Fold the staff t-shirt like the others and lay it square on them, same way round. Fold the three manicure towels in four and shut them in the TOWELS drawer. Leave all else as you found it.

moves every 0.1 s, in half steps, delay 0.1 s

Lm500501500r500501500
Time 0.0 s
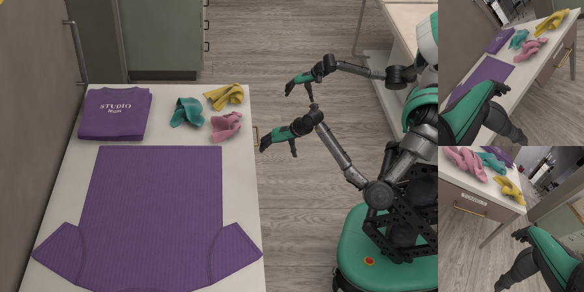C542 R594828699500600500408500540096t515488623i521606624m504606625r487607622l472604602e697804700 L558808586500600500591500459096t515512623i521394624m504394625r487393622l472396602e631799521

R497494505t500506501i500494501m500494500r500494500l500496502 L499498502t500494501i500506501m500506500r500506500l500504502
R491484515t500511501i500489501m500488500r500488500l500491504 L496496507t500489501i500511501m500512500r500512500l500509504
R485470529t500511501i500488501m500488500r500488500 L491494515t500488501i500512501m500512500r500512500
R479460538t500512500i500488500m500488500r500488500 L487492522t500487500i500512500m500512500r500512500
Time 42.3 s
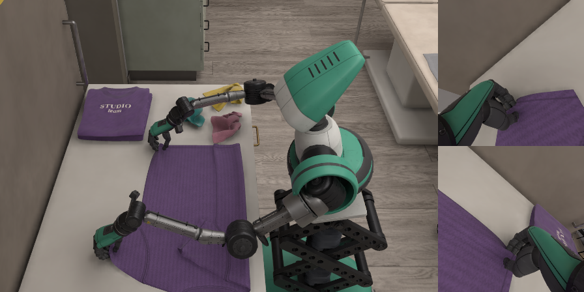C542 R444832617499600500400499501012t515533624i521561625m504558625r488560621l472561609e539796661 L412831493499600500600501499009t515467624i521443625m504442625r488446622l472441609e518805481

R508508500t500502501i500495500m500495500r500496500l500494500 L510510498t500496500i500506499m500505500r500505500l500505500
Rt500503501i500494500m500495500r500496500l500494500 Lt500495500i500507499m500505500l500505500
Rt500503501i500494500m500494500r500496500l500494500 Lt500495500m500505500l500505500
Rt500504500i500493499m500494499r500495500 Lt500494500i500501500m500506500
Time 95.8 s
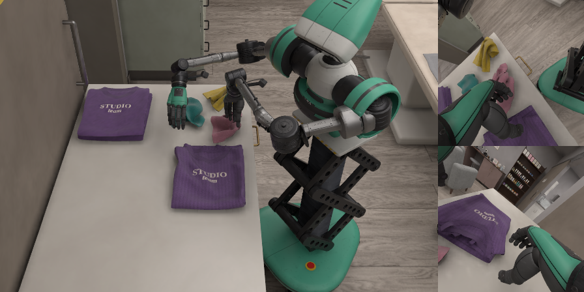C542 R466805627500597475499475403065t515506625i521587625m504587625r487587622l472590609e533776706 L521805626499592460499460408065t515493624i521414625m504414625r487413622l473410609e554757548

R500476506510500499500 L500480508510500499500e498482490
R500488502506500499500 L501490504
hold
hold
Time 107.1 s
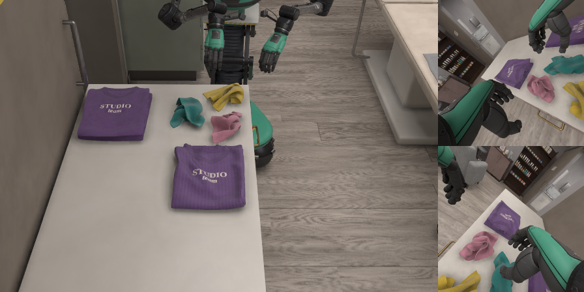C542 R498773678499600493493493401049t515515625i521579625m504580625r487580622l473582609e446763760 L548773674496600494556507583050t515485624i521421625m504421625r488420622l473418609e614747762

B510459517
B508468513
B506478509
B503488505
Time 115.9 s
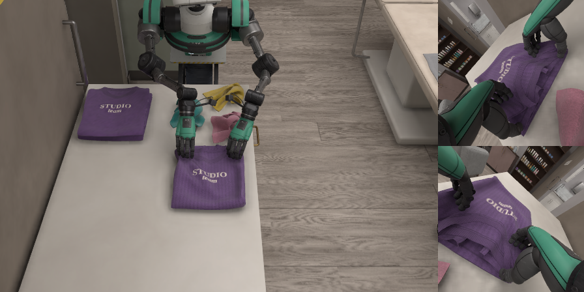C542 R472830610500600493499493400059t515510625i521584625m504584625r487585622l472587609e428795710 L517830610497600494550507586059t515490624i521416625m504416625r488415622l473413609e553799713

R500506500 L500508500t500501501
R500506500 L500508500
R500506500 L500508500
R500506500 L500508500
hold
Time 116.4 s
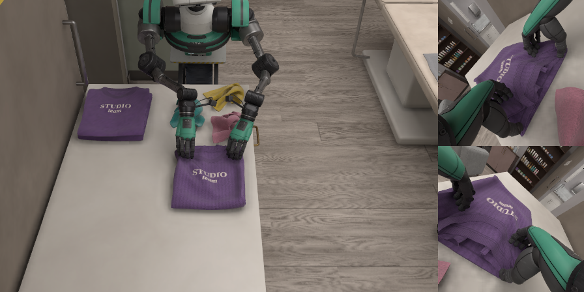C542 R472830610500600493499493400060t515510625i521584625m504585625r487585622l472587609e428795710 L517831610497600493550507586059t515490625i521416625m504416625r487415622l473413609e553799713

hold
Lm500499500r500501499
R500506498t501505500i500495500m500495500r500495500l500496500 L500508498t500497500i500505500m500505500r500505500l500505500
R499508496 L499508496
R500508494i500495500m500495500r500495500l500496500 L499510494i500505500m500505500r500505500l500504500
R500506494t500504500i500495500m500495500r500495500l500496500 L497510495t500496500i500505500m500505500r500505500l500504500
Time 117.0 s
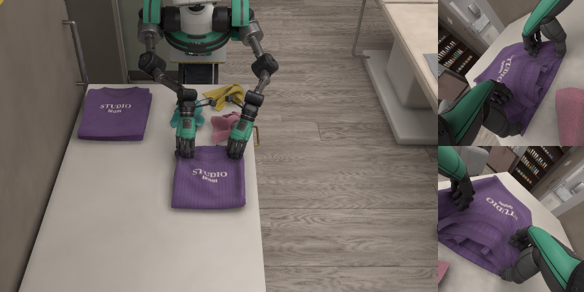C542 R472830610500600493499493400053t515512624i521580625m504582625r487581622l472583609e429795710 L516831610497600494550507586055t515490625i521419625m504420625r488419622l473418609e553799712

R499508494t500504500i500495500m500495500r500495500l500496500 L497510495i500505500m500505500r500505500l500504500
R499508494t500504500i500495500m500495500r500495500l500496500 L499510494i500505500m500505500r500505500l500504500
R500508494t500504500i500495500m500495500r500495500l500496500 L499510494t501496500i500505500m500505500r500505500l500504500
R500508494t500505500i500495500m500495500r500495500l500496500 L499510494t501495500i500505500m500505500r500505500l500504500
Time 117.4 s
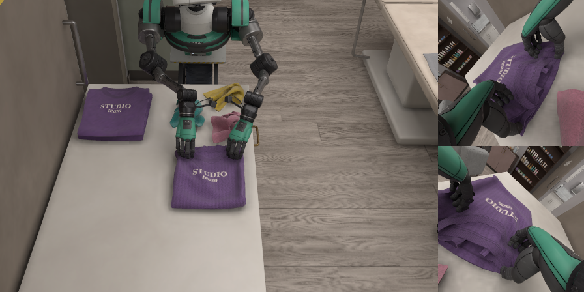C542 R472830609500600493499493400046t515515624i521574625m504577625r487575622l472578609e430794710 L516831609497600494550507586049t514489625i521424625m504425625r488424622l473422609e552798712

R500508492i500495500r500495500l500496500 L499510494t501495500i500505500m500505500r500505500l500504500
Rt501505500i500495500m500496500r500494500l500496500 L497510495t501494500i500505500m500505500r500505500l500504500
R499510494t501505500i500495500m500496500r500494500l500496500 L497510495t500494500i500505500m500506500r500506500l500504500
R498510492t501505500i500495500m500496501r500494500l500495500 L497510495t500494500i500506500m500506500r500506500l500505500
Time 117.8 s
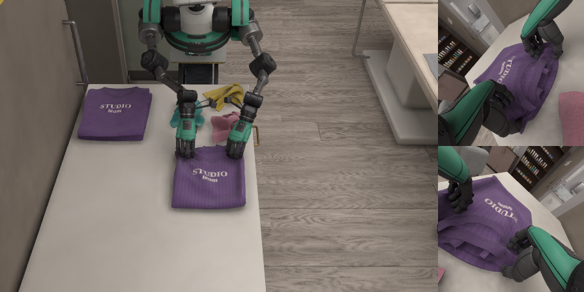C542 R472830608500600493499493400038t514518625i521568625m504573625r487569622l472573609e431792709 L515831608497600493550507586041t515485625i521429626m504430626r487430622l473427609e550797711

R498508492t501505500i500495500m500496501r500494500l500495500 L499510494t500494500i500506500m500506500r500506500l500505500
R499510494t500506500i500495500m500496501r500494500l500495500 L499510494t500493500i500506500m500506500r500506500l500505500
R499510494t500506500i500495500m500495500r500494500l500494500 L499510494t500493500i500507500m500506500r500506500l500505500
R499510494t500506500i500494500m500495500r500494499l500494500 L499512494t500492499i500507499m500506499r500506499l500505500
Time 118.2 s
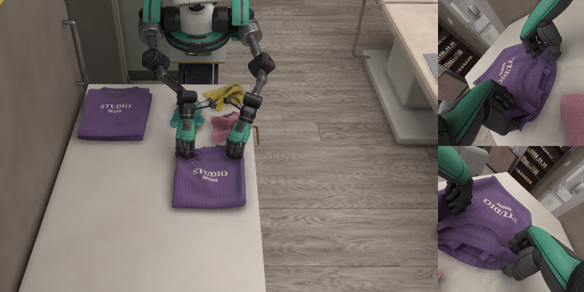C542 R472830607500600493499493400029t515522625i521563626m504569625r487562622l472567609e433791709 L514830607497600493550508586030t514480625i521435626m504437626r487436622l472434609e549797711

R499510494t500507500i500494500m500495500r500494499l500494500 L499512494t501492499i500507499m500506499r500507499l500505500
R499510494t500508499i500494499m500495500r500494500l501494500 L499510496t500493500i500507500m500506500r500506499l500505500
R498510492t500503499i500493499m500495500r500495500l501494500 L499510496t500494500i500506500m500505500r500505500l500506500
R500510494i500493499m500495500r500494500l500494500 L499510494t500494500i500507500m500506500r500505500l500506500
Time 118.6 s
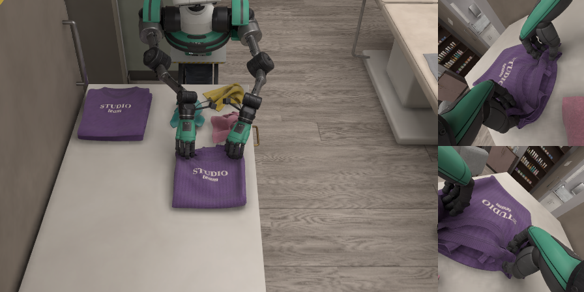C542 R472830605500600493499493400020t514525625i521557626m504564625r487556622l472559610e435789709 L514830606497600493550508586017t515474625i521441626m504443626r487443622l472440609e548796710

R499510494m500495500r500494499l500494500 Lt500492499i500508499m500506499r500505500l500506500
Ri500494499m500495500r500494500l500494500 L501512498t500492500i500508499m500506500r500506500l500506500
R500510498t501504500i500494499m500495500r501495500l500495500 Lt500492499i500508498m500507499r500506500l501506500
Rm500495500 Lt500495499m500502499r500506499
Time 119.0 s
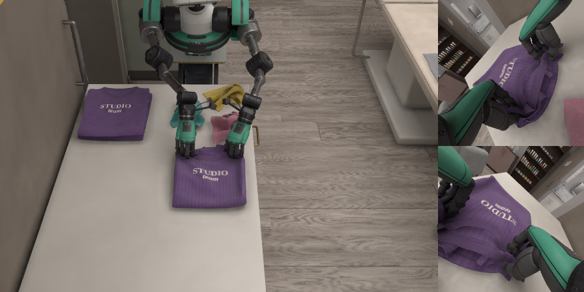C542 R472830605500600493499493400018t514523625i522552626m504559625r487550622l472551610e437787710 L513830605497600493550508586009t516470626i521447626m504447627r487448622l472448610e546795710

Ri499495499m500495500 Lt501480494i499511496m501507497
Rm500495500 Lt503465486i498518492m501510495
Rt501512498i499495498m500498499r500499499 Lt505455477i497525488m501514493
Rt502529492i499488495m500494497 Lr501501500
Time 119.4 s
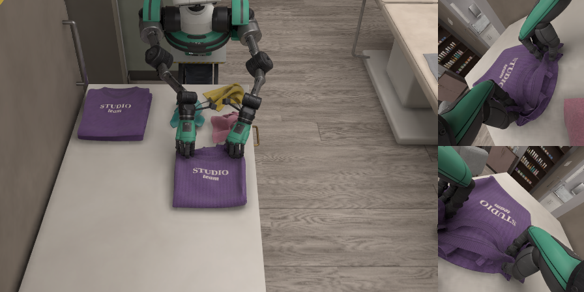C542 R472830605500600493499493400014t515523625i521548625m504556626r488548622l472549610e437787710 L513830605497600493551508586002t516466625i521449626m504449626r487452622l473451610e546795710

Rt504542483i498482491m501490495 Li497525487
Rt505545479i496479489m501488495 L500512500
R498506500t505544479m501489495 L500510500t504457477
R498500500t506543479i496478488m500491496 L500504502
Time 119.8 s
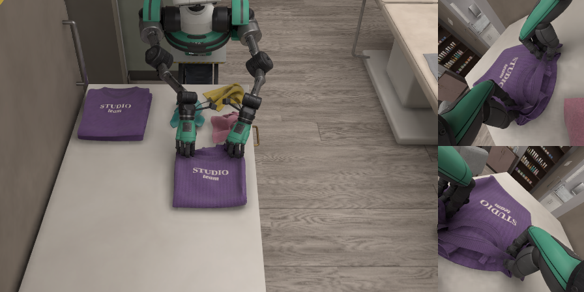C542 R472830605500600493499493400004t515530624i521548625m504550623r487548622l472549610e437787710 L514830606497600493550508586001t517466625i521450626m509449626r487452622l473451610e546795710

R498490500t506544478m500491496 L501494504
R499480502e484490496 L501482504i497525487
R499470504t506544478i496476487m502490496e480484495 L501472506m496514493
R498468507e483484496 L500468506
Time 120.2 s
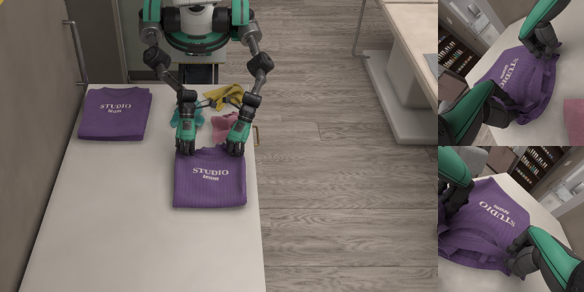C542 R472827605500600493499493400003t515532624i522549625m503550624r487549622l472549610e435787709 L514828606497600494550507586001t517465625i521450626m509449626r487452622l473451610e547795710

R500468506e484484496 L500468506
R501470506m499489494e485480498 L500468506
R499470504500500500500e485482498 L500470506m497514492
R500468506e487480497 L500468506
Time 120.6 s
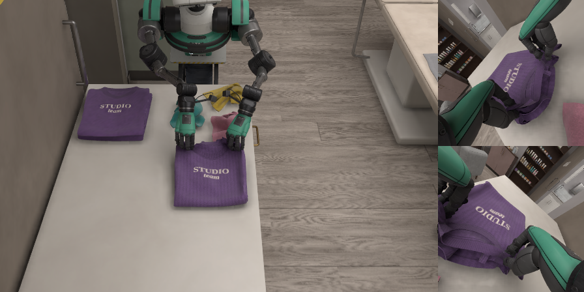C542 R472821606500600493499493400003t515532625i522549625m504551625r487549622l472549610e431784708 L514821607497600494550507586001t517465625i521450626m508449626r487452622l473451610e549793710

R500472506e489482499 L500472506
R499478504e492484500 L501476506m500515492
R499488502t506544477 L501488504
hold
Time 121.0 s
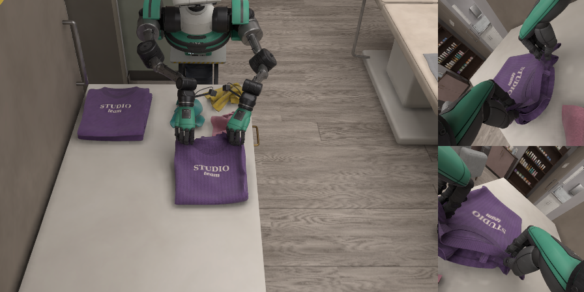C542 R472816607500600493499493400002t515532625i522549625m503550625r487549622l472549610e429780707 L514816608497600494550507586001t516465625i521450626m504449626r488452622l473451610e550791710

Lt505457476i497526486
hold
R500498502
hold
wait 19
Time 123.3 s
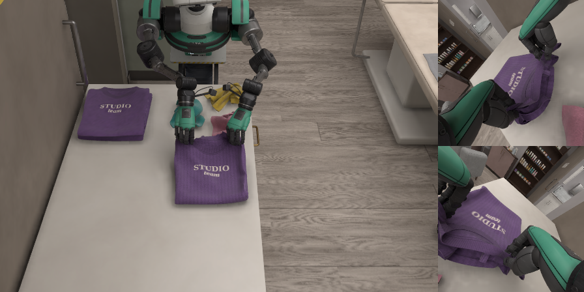C542 R472815607500600493499493400002t515533625i522550626m503550625r487549622l472549610e428780707 L514816608497600494550507586001t516465625i521449626m503450626r488452622l473451610e550791710

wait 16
R500492506498500500500 L501492506499500502500
R501484510494500500500 L501484512495500503500
R500476516492500500500 L501474518493500504500
R500472523490500501500 L500470523491500504500
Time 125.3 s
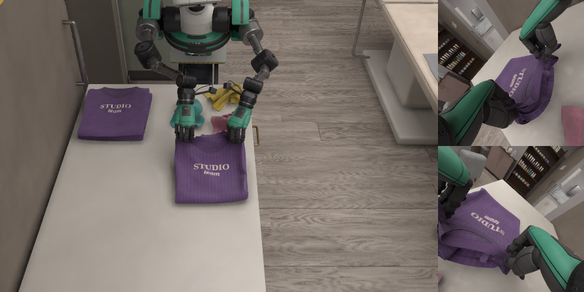C542 R472813609500600490499490400002t515533625i522550626m503551625r487549622l472549610e426780707 L514814610495600491550510586001t516465625i521449626m503450626r488452622l473451610e552792710

R501468527489500499500 L500468525491500506500
R501468527489500499500t506543477 L502468524491500506500
R500466525490500501500 L502466524491502506500
R500468525490500501500 L502468524491502506500
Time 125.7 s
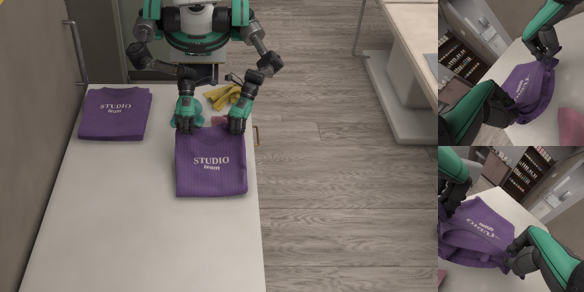C542 R472807614500598482499482402002t515533625i522550626m503551625r487549622l472549610e416782707 L514807615491598485550518585001t516465625i521449626m503450626r488452622l473451610e558796714

R500468525489500499500 L502468524491500506500
R500470523489500499500 L502470522491500504500
R501474518492500500500 L501474518491500504500
R502480514494498501500e486492502 L500482515495500503500
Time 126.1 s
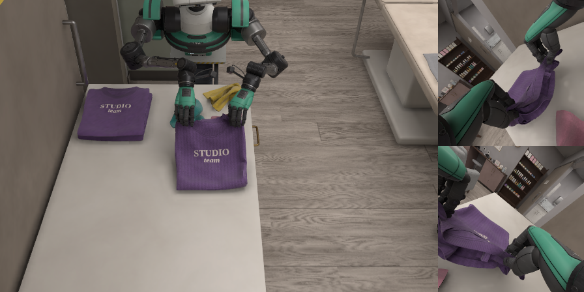C542 R472801618500597474499474403002t515533624i522550626m503551625r487549622l472549610e410782708 L514801619487597478549526583001t516465625i521449626m503449626r488452622l473451610e564798717

R500490508496500501500e490492501 L500490508
hold
hold
R500498500
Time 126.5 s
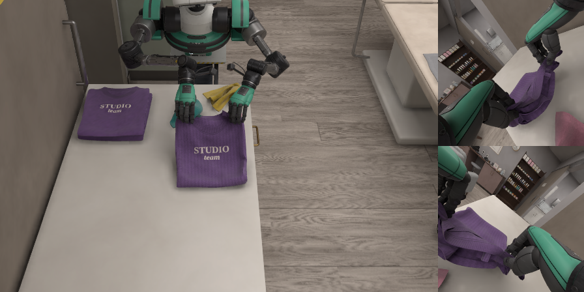C542 R472799620500596472499472404002t515533624i522550626m503551625r487549622l472549610e408781708 L514799620486596476549527583001t516465625i521449626m503449626r488452622l473451610e565799718

hold
R500492502 L500492502498500500500
R500482502e508500506 L500480502e497484505
R501468504e515494511 L500468502e489470507
R501456504498500500500e517480516 L499456504e486458510
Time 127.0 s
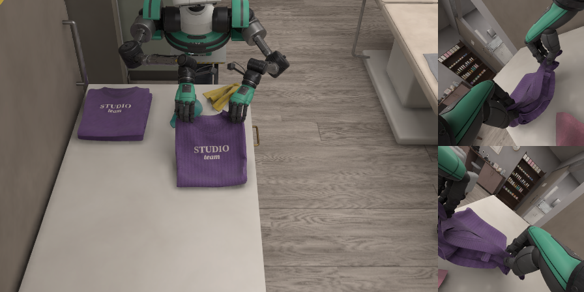C542 R472798619500596473499473404002t515533624i522550626m503551625r487549622l472549610e409781708 L514798620486596476549528583001t516465625i521449626m503449627r488452622l473451610e565798718

R499454504498500500500e517474516 L500456506e484456510
R500448502e519468518 L499448502e484450508
R498452500e519464516 L500452500e485450508
R500458502e517462516 L500458500e488452509
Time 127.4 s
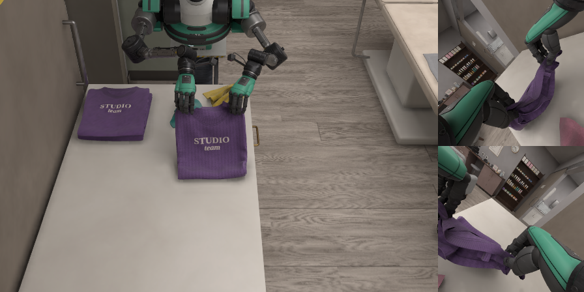C542 R472787620500596471499471404002t515533624i522550626m503551625r487549622l472549610e413775712 L514787621486596476549528582001t516465625i521449626m503449627r488452622l473451610e562788720

R500460502e514462515 L500462500498500500500e488454511
R500458502e514460515 L500460502e488452511
R500458502e514458515 L500458502e488450509
R498456500e514458515 L500456500e487448507
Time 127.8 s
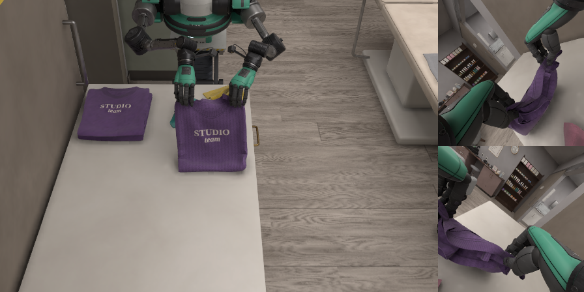C542 R472778620500596472499472404002t515533624i522550626m503551625r487549622l472549610e416766715 L514778621485596475549529582001t516465625i521449626m503449627r488452622l473451609e559777722

R500460500e514460515 L500460500e487450507
R500460500e514458513 L500460500e487450507
R500462500e514458513 L500460502e487452507
R500458502e514456513 L500458502e487450507
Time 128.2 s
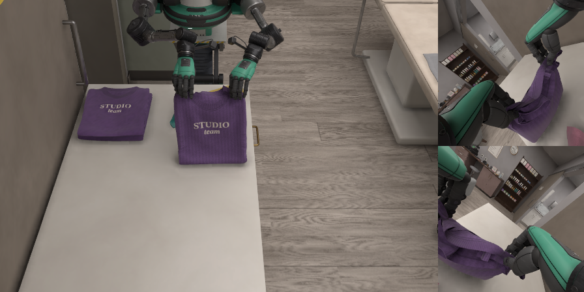C542 R472769620500596471499471404002t515533624i522550626m503551625r487549622l472549610e420757718 L514769621485596475549529582001t516465625i521449626m503449627r488452622l473451610e557767724

R500458502e514456513 L498458500e487448507
R500460500e514456513 L500460500e489448507
R500460500e516456513 L500462500e489450507
R500458500e516454513 L500458500e487448505
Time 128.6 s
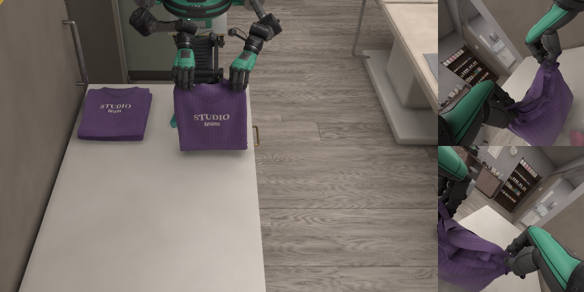C542 R472760620500596471499471404002t515533624i522550626m503551625r487549622l472549610e423748721 L514760621485596475549529582001t516465625i521449626m503449627r488453622l473451610e554756725

R500456500e516452513 L500454500502500500500e487446505
R499458502e515454511 L500456502e489448505
R500460502500500500500e515454511 L499458502e489450505
R500458500e517452510 L500460500e489452505
